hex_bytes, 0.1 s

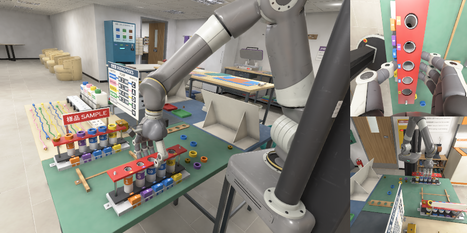R -58 415 595, -1 100 2, -65 -3 76, 52, tips 0 -39 176, 30 37 178, 0 37 178, -30 36 178. Base. Camera 1347, 3 37 93, 100 -8 0

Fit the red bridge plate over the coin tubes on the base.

801801820800800800C1B800800800800800800800800800800800800800800800
